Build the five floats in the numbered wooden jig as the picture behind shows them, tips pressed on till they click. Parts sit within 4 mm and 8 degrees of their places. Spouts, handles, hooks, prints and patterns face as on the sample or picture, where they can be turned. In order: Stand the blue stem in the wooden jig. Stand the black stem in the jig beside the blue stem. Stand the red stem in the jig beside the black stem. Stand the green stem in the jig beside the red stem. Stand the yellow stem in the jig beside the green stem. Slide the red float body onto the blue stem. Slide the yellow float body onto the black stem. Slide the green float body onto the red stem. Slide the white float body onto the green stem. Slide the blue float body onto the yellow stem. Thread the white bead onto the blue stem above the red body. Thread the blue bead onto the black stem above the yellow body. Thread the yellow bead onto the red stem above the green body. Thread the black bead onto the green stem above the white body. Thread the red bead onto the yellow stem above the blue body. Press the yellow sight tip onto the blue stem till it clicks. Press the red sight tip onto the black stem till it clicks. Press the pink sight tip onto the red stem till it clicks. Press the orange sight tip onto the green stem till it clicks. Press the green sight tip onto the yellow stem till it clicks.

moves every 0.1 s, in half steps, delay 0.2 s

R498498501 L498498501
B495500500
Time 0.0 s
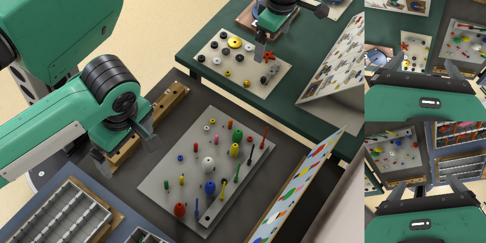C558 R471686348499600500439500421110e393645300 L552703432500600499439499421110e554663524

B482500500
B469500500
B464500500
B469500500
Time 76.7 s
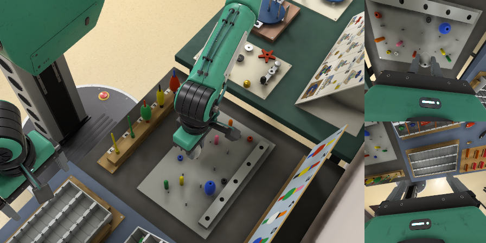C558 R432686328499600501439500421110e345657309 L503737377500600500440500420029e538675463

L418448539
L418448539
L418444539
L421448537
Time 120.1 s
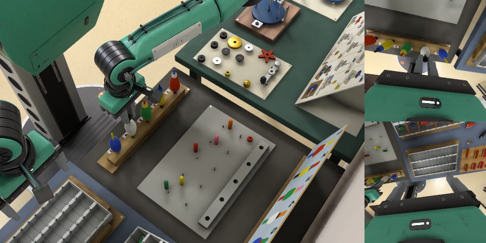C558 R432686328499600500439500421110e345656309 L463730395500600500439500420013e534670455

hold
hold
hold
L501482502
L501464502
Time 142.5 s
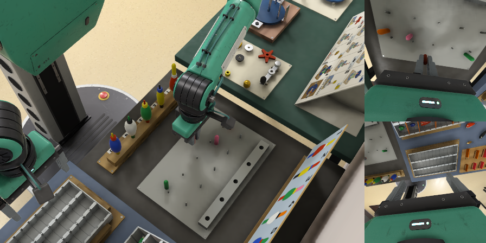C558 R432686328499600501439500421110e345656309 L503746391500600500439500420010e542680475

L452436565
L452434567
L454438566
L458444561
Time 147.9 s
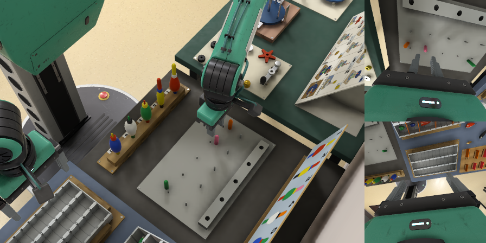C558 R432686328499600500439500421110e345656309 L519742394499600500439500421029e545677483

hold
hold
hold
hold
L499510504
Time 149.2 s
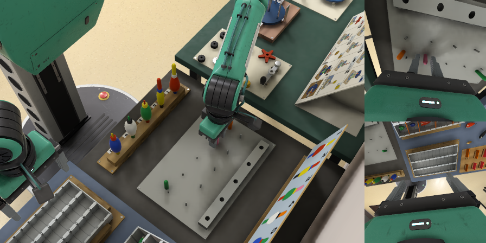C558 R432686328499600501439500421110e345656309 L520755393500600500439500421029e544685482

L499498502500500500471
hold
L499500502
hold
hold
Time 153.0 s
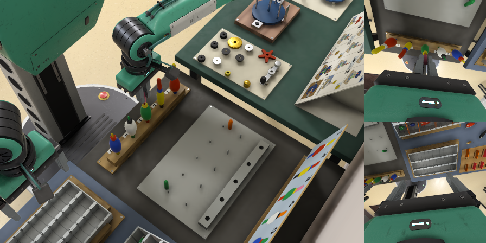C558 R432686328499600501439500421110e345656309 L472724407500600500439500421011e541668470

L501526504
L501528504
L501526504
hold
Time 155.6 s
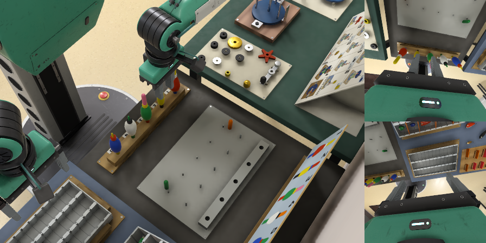C558 R432686328499600500439500421110e345656309 L489718407500600500439500421030e544666481

L589558501
L589556501
L585554500
L579552500
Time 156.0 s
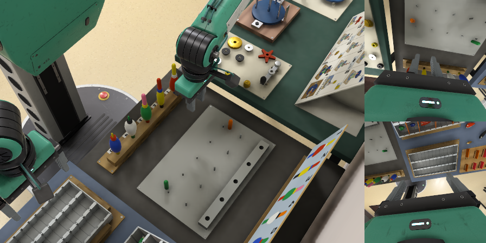C558 R432686328499600500439500421110e345656309 L508731406499600500439500421030e546674491

L571546500e500518515
L552532500e500510508
L533520501e499506502
L514510502
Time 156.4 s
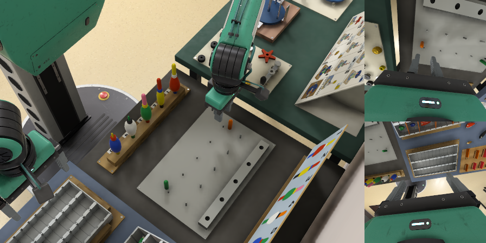C558 R432686328499600500439500421110e345656309 L525742405499600500439500421030e546679496

L504500501
hold
hold
hold
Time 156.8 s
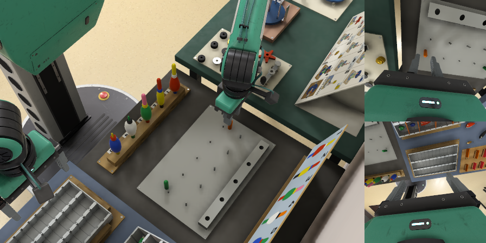C558 R432686328499600500439500421110e345656309 L530745405500600500439500421030e546680497

hold
hold
L498498501
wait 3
L499508502
L501520502
L501532502
L499536502
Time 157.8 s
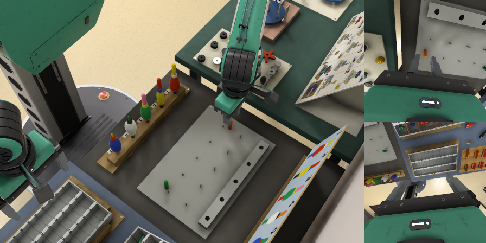C558 R432686328499600500439500421110e345656309 L530746405500600500439500421030e546680496

L498532501
L499524502
L501512502
hold
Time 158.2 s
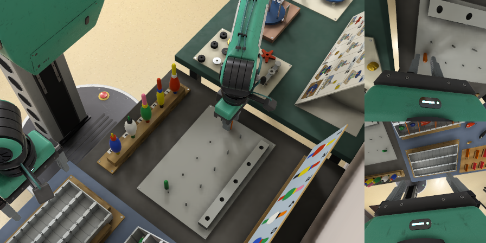C558 R432686328499600500439500421110e345656309 L530753405500600500439500421030e546684496

hold
L498500501500500500470
hold
hold
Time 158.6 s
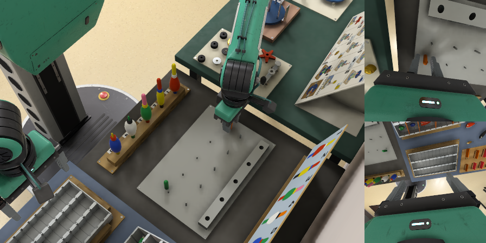C558 R432686328499600500439500421110e345656309 L530755405500600500439500421030e546685496

hold
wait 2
L499484502
L493468502
L473454499
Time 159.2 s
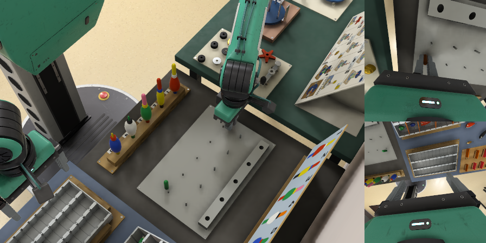C558 R432686328499600500439500421110e345656309 L530755405500600500439500421011e546685496

L450448494e501474482
L431446488
L416448488
L410452487
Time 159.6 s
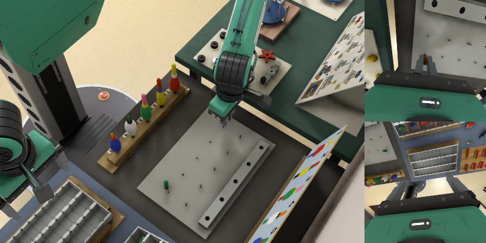C558 R432686328499600500439500421110e345656309 L524747404500600500439500421011e546681495

L408454488
L408456488
Re506500500 L408456488e487476442
L408456486
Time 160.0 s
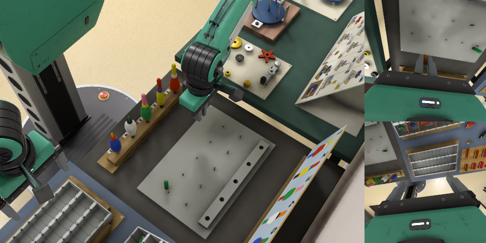C558 R432686328499600500439500421110e345656309 L506736401500600500439500421011e545677486

L408454486
L408454488
L410456489
L418460489
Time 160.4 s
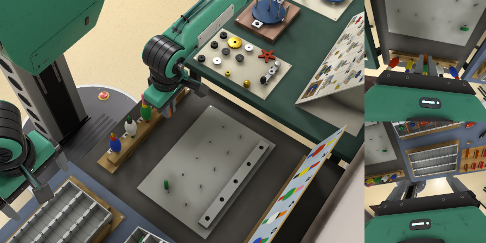C558 R432686328499600501439500421110e345656309 L486727398500600500439500421011e542672472

L429466492
L447476495
L468484497
L484492499
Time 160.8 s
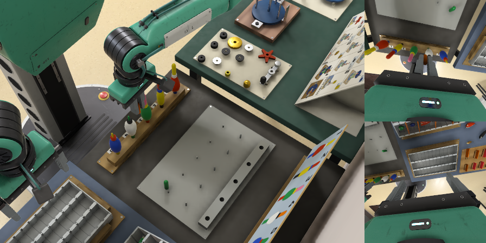C558 R432686328499600501439500421110e345656309 L468719396500600500439501421011e536667459

hold
hold
L501498502
hold
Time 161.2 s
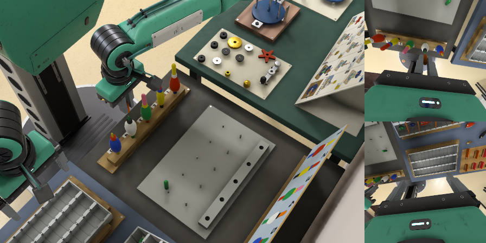C558 R432686328499600500439500421110e345656309 L464717395500600500439500421011e534666455

hold
hold
L501498504
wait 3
L497510503
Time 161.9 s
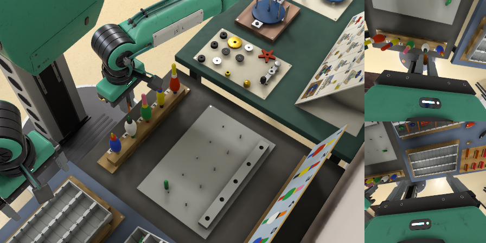C558 R432686328499600500439500421110e345656309 L464717395500600500439500421011e534666455

L494520505
L496524505
L499526504
L499522502
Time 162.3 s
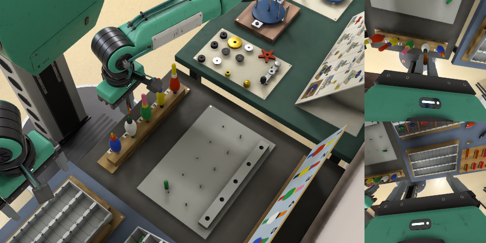C558 R432686328499600501439500421110e345656309 L463720395500600501439500421011e534667455

L499516502
L499508502
hold
hold
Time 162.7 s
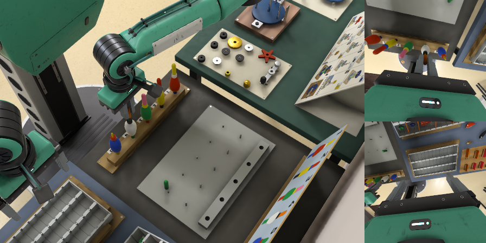C558 R432686328499600501439500421110e345656309 L463724395500600500439500421011e534670455

L499510504e500502500
L499520504e500504500
L501526502e500512500
L501526502
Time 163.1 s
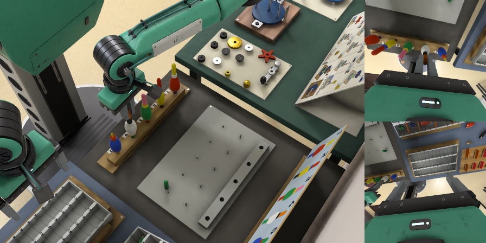C558 R432686328499600500439500421110e345656309 L463726395500600500439500421011e534670455

L501522502
L501518504
hold
hold
L501508504
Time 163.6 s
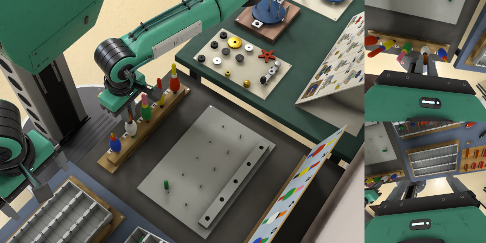C558 R432686328499600500439500421110e345656309 L463727395500600500439500421011e534671455

L501502504
L501500504
L499500504500498500512
hold
hold
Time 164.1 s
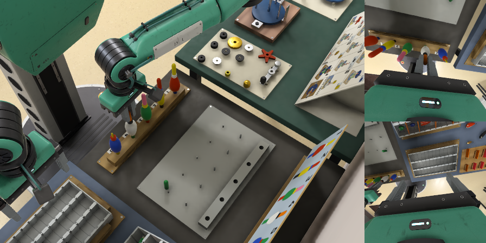C558 R432686328499600501439500421110e345656309 L464727395500600500439500421011e534671455

hold
L499496502
L499480502
L501462502
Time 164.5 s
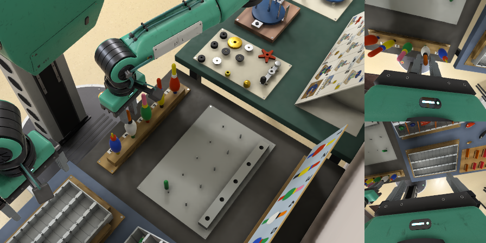C558 R432686328499600500439500421110e345656309 L463728395500600500440500420023e534671455

L501446502
L502438501
L510456488
L518484472500500500507
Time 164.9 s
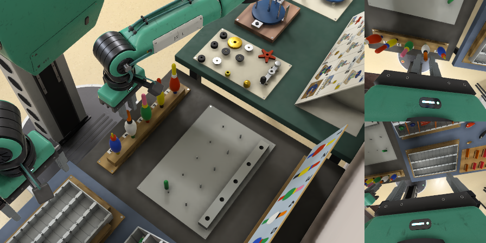C558 R432686328499600500439500421110e345656309 L464721395500600500440500420023e534668456

L533516451
L545538436
L552552428
L553558424
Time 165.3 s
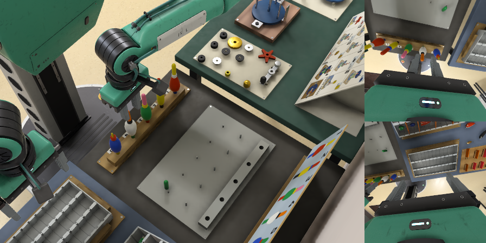C558 R432686328499600500439500421110e345656309 L468716389500600500440500420030e534666454

L551562425e483530472
L550564427
L545568436
L535568450
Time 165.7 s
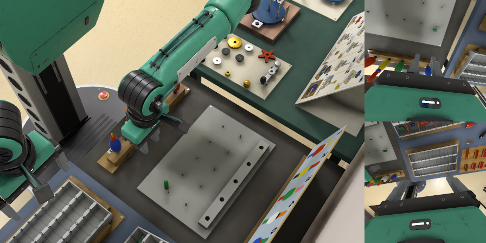C558 R432686328499600500439500421110e345656309 L479729373499600501440500420030e531673449

L521558469
L510538486
L503518497
hold
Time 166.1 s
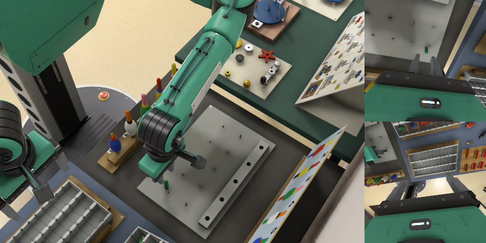C558 R432686328499600500439500421110e345656309 L486743361499600501440500420030e527681445

hold
hold
L499510504
L499520504
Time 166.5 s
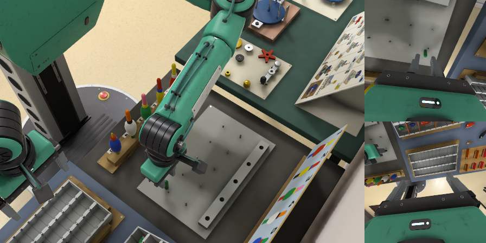C558 R432686328499600500439500421110e345656309 L487745360500600500440500420030e527682444

L499530502
L499534502e495516496
L499532502e495514496
L499524502e495514496
